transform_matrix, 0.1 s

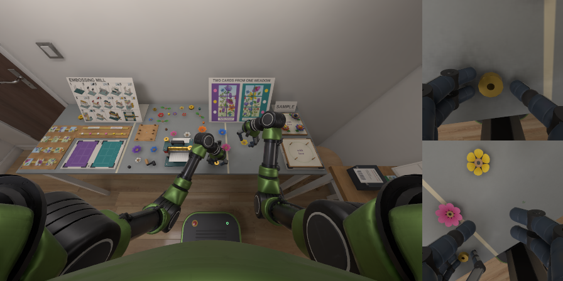R 525 -197 132, 0 0 -100, -55 -84 0, 38, tips 0 -28 146, 12 27 147, -12 28 147. L 445 -36 17, 1 0 -100, -26 -97 0, 38, tips 0 28 146, 12 -27 147, -12 -27 147. Base. Head 0 57. Camera 103 -1 800, 54 0 -84, 0 -100 0
right matrix: 0.835 -0.550 0.001 0.525 -0.550 -0.835 -0.002 -0.197 0.002 0.001 -1.000 0.132; gripper: 0.038; thumb: 0.000 -0.028 0.146; index: 0.012 0.027 0.147; middle: -0.012 0.028 0.147
left matrix: 0.965 -0.262 0.006 0.445 -0.262 -0.965 -0.003 -0.036 0.006 0.001 -1.000 0.017; gripper: 0.038; thumb: 0.000 0.028 0.146; index: 0.012 -0.027 0.147; middle: -0.012 -0.027 0.147
base: 0.000 0.000 0.000
head: 0.000 1.000

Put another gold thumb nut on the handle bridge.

right thumb: 0.000 -0.028 0.145; index: 0.012 0.028 0.147; middle: -0.012 0.027 0.147
left matrix: 0.965 -0.262 0.006 0.445 -0.262 -0.965 -0.003 -0.035 0.006 0.001 -1.000 0.016; gripper: 0.029; thumb: 0.000 0.020 0.146; index: 0.012 -0.018 0.147; middle: -0.012 -0.019 0.147
